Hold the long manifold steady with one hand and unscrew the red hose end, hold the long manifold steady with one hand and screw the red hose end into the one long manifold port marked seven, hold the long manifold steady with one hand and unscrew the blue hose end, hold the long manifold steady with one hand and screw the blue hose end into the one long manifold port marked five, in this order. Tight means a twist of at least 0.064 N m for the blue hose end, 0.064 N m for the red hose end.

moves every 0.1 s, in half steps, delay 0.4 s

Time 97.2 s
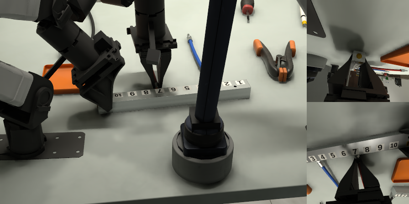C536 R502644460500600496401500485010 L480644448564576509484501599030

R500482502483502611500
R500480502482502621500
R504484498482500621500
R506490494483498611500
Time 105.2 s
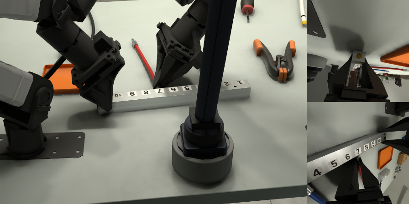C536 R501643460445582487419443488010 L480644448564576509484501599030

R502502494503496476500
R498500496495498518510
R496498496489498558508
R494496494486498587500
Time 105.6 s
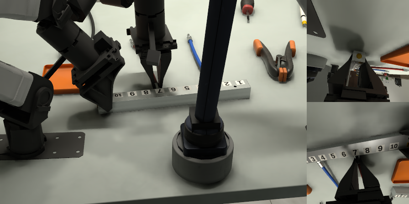C536 R502644460507600497401506485010 L480645448564576509484501599030

R498490500483500609500
R500484502482500621500
R504484500482500619500
R506488496483500611500
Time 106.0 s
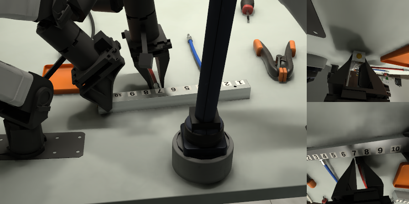C536 R502644460507600496401506485018 L480645448564576509484501599030

R508494496486498587500
R510498496489498564500
R506496500494498538500
hold
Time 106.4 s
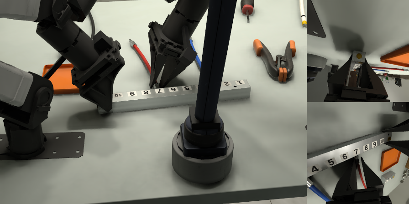C536 R501643461443581488419442489018 L480645448564576509484501599030

hold
hold
R500502496503500486489
R496500494508498468500
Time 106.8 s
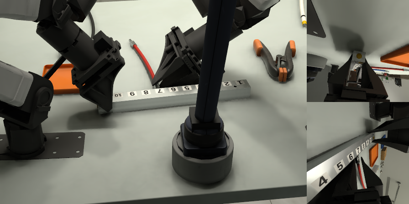C536 R502642461414549483452413493018 L480645448564576509484501599030

R494500494511498440500
R498506492514498413500
R500510490517498391496
R502510490522498379500
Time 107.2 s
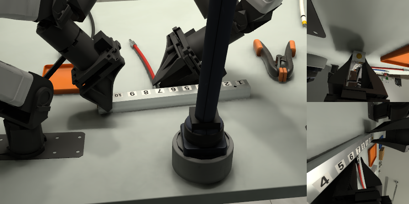C536 R502643460414549483452413493011 L480644448564576509484501599030

R504510490522496379500
R504510490519496385500
R504508490514496409500
R502508490509496434500
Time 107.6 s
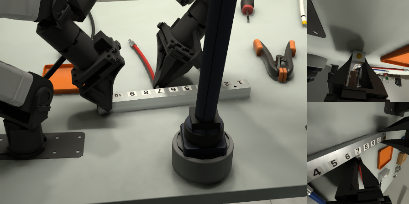C536 R501643460444582487419443488010 L480645448564576509484501599030

R502504492501496476500
R498502496495496518510
R496500496489498558508
R496496496486498587500
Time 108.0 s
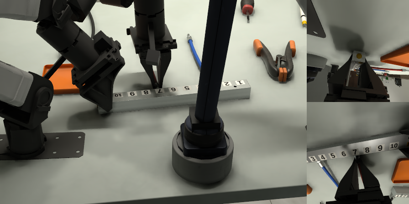C536 R502644460507600497401507485010 L480644448564576509484501599030

R500488500483500609500
R502482502482500623500
R504482498482500621500
R506486496483500609500
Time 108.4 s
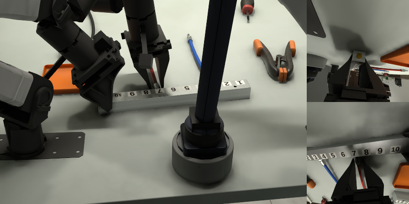C536 R502645460507600496401506484019 L480644448564576509484501599030

R508494494484500587500
R510498494489498562500
R502494496499498524500
R496494496507496486489
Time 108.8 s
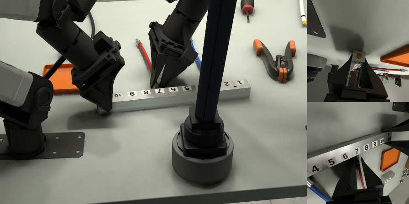C536 R501643461443581487420441488018 L480645448564576509484501599030

R498504496511498446500
R498506492514498417500
R500510492517498391500
R504512490520498379496
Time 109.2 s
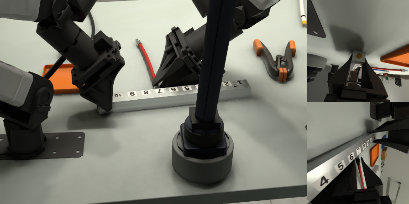C536 R501642460416551483449414492018 L480645448564576509484501599030

R504512490520496377500
R507510488519496385500
R506508490514496407500
R504508490509496434500
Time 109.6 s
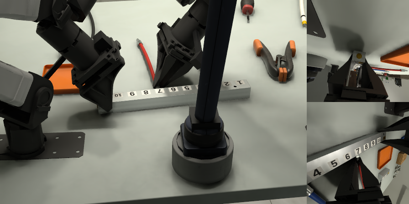C536 R501643460444582487419443488010 L480645448564576509484501599030

R502504492501496476500
R500500494495498518510
R498498494489498558508
R498496494484496587500
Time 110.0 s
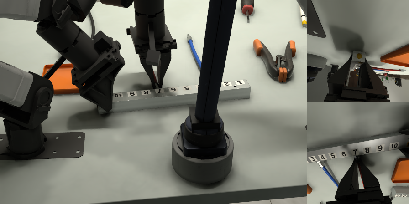C536 R502644460507600498401506485010 L480645448564576509484501599030

R498488498483498609500
R500482502482500621500
R504482500482502621500
R506486496483500611500
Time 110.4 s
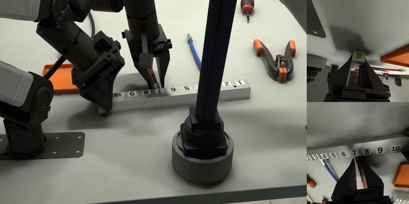C536 R502644460506600497401506485018 L480644448564576509484501599030

R508494492486498587500
R508498494489498560500
R502494496497498524500
R496496496507496486489
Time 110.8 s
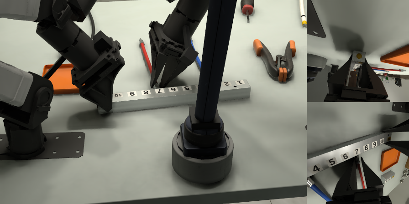C536 R501643461443581488420441489018 L480645448564576509484501599030

R498504494511498446500
R498508494514498415500
R498510492517498391500
R500510492520498379500
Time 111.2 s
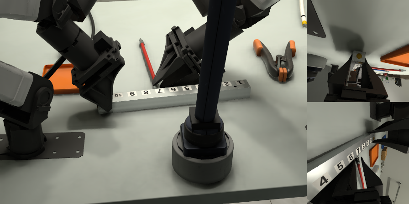C536 R502642460416551483449414492018 L480645448564576509484501599030

R502512490520496379496
R502512490519496387500
R502510490514496409500
R502510492511496434500
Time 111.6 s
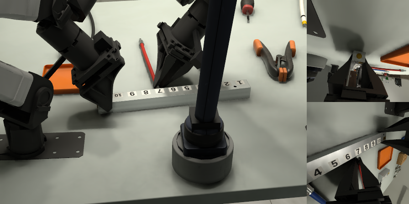C536 R501643460444582487419443488010 L480645448564576509484501599030

R502504492503496478500
R498502494495498518510
R496500496489498558508
R496498494486498587500
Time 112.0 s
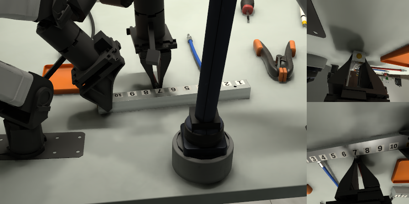C536 R502644460507600497401507485010 L480645448564576509484501599030

R498488500483500609500
R500482504482500621500
R504482502482500621500
R506486496483500611500
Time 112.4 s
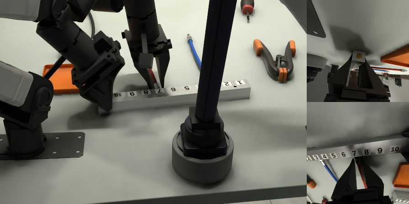C536 R502644460506600496401506485018 L480644448564576509484501599030

R510494494486498587500
R510500496489498564500
R506498498494498538500
hold
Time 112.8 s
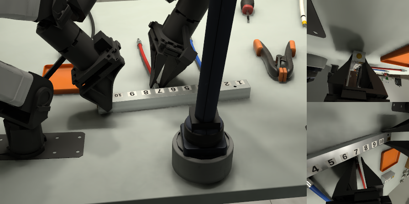C536 R501643461443581488420441489018 L480645448564576509484501599030

hold
hold
R498502496501498488489
R496500496505498470500
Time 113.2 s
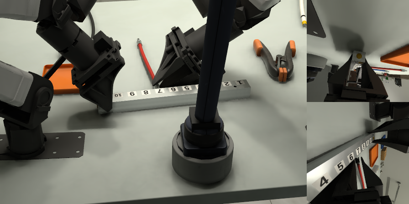C536 R502642461414549483452413493018 L480645448564576509484501599030

R494500498513498443500
R496506496516498413500
R498510494519498391496
R502510494522498379500
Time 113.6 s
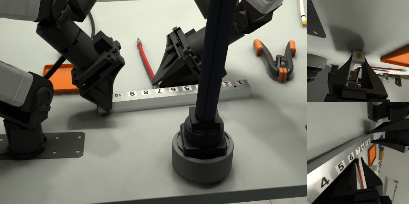C536 R502643460414549483452413493011 L480644448564576509484501599030

R504510492522496377500
R504510492521496385500
R504508492516496407500
R502506494511496434500
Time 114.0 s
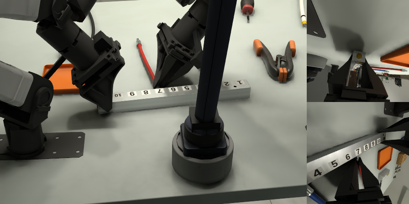C536 R501643460444581486419442488010 L480645448564576509484501599030

R500504496503496478500
R498500498497496518510
R494498498491496558508
R496496498486498587500
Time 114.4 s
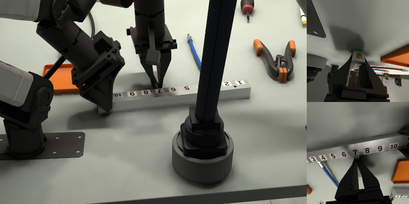C536 R502644460507600497401506485010 L480645448564576509484501599030

R498488502483502611500
R502484504482502623500
R504484500482500621500
R508488494483498611500
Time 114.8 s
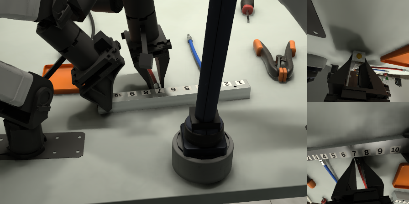C536 R502644460506600496401506484019 L480644448564576509484501599030

R510494492486498587500
R510498492489498562500
R502494494497498524500
R494494496507498486489
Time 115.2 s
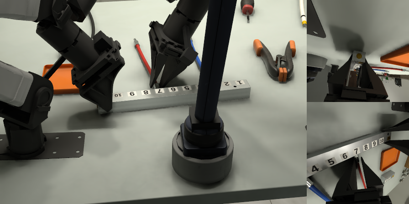C536 R501643461442581488420441489018 L480645448564576509484501599030

R498504494511498446500
R498506492512496416500
R500510490517496391500 L496506500
R502512490520498377496
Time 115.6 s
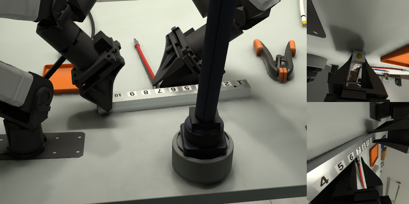C536 R501642460415551483450414492018 L480645448564576509484501599030

R504512490520496377500
R506510490519496385504
R506508490514496407500
R504508490509496432500
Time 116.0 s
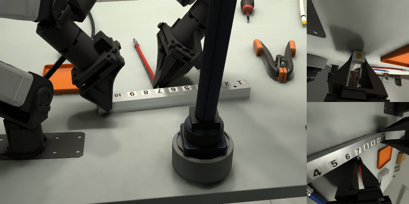C536 R501643460443581487420442488010 L480644448564576509484501599030

R502504492501496476500
R498500494495498518510
R496498494489498558508
R496492496486500587500
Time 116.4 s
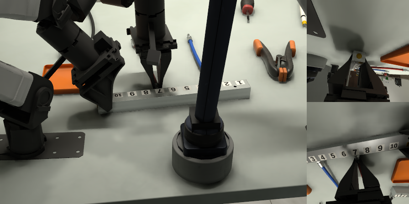C536 R502644460506600497401506485010 L480644448564576509484501599030

R500484502483502611500
R502482502482502621500
R506484498480500621500
R508488494483498611500
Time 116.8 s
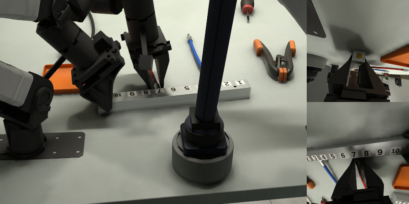C536 R502645460512599497402511484020 L480644448564576509484501599030

R510496492486498589500
R508500492489498562500
R500494496497498524500
R494494498507496486489
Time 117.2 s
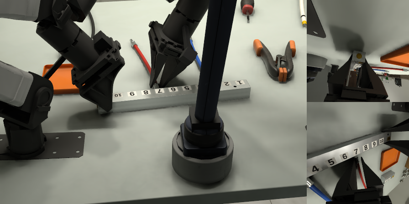C536 R501643461443581488420441489018 L480644448564576509484501599030

R498502496511498446500
R498504492514498417500
R500508490517498393500
R504510490520496379496
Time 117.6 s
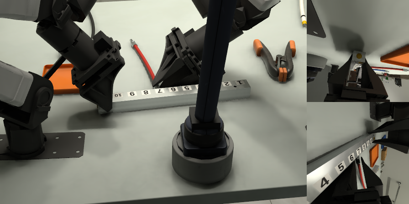C536 R501642460416551483450414492018 L480644448564576509484501599030

R506510490520496377500
R506510490519494385500
R506508490514494407500
R504506490509496434500
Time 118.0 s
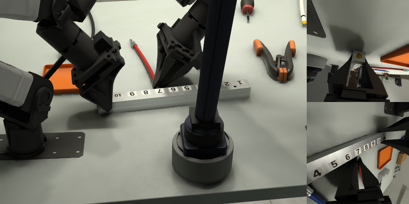C536 R501643460443581487419442488010 L480644448564576509484501599030

R502504492501496478500
R498500496495496518510
R496500496489496556508
R496496494486498585500
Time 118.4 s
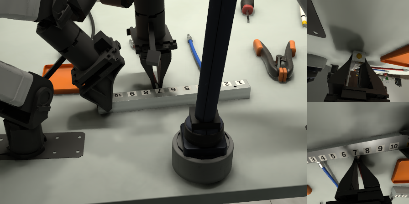C536 R502644460507600497401507485010 L480644448564576509484501599030

R500490498483500609500
R502482502482502621500
R504482500482500621500
R506486496483500613500
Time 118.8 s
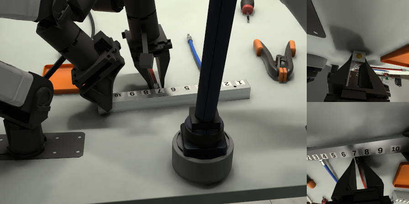C536 R502644460506600497401505484018 L480644448564576509484501599030

R508496494486498589500
R510500494487498563500
R506498498492498538500
hold
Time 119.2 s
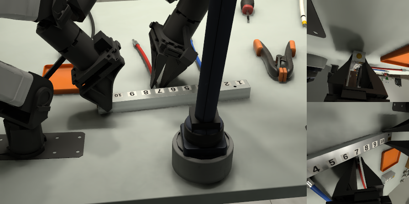C536 R501643461443581488420442489018 L480645448564576509484501599030

hold
hold
R500502496503498484489
R496500494508498466500
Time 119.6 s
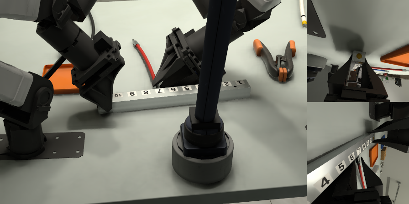C536 R502642460414548483452412494018 L480645448564576509484501599030

R496500496513498439500
R498506494516498413500
R500510492519498391496
R504512492522498377500
